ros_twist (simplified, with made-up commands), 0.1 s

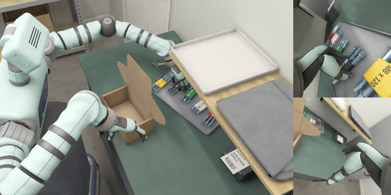R 454 -261 1140, 0 0 -100, 100 0 0, 81, tips 13 -10 103, 18 89 104, 3 90 105. L 705 198 861, 8 6 -99, -62 78 0, 48, tips 13 -9 105, 18 -70 106, 4 -70 105. Base. Camera 480 -701 1856, 5 64 -77, 100 -7 1

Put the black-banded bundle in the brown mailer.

right_twist: {linear: {x: 0.000, y: 0.000, z: 0.000}, angular: {x: 0.00, y: 0.00, z: 0.00}}
right_gripper: {position: 0.081}
right_thumb: {thumb_x: 0.000, thumb_y: 0.000, thumb_z: 0.000}
right_index: {index_x: 0.000, index_y: 0.000, index_z: 0.000}
right_middle: {middle_x: 0.000, middle_y: 0.000, middle_z: 0.000}
left_twist: {linear: {x: 0.000, y: 0.000, z: 0.000}, angular: {x: 0.00, y: 0.00, z: 0.00}}
left_gripper: {position: 0.049}
left_thumb: {thumb_x: 0.000, thumb_y: 0.000, thumb_z: 0.000}
left_index: {index_x: 0.000, index_y: 0.000, index_z: 0.000}
left_middle: {middle_x: 0.000, middle_y: 0.000, middle_z: 0.000}
cmd_vel: {linear: {x: 0.000, y: 0.000}, angular: {z: 0.00}}
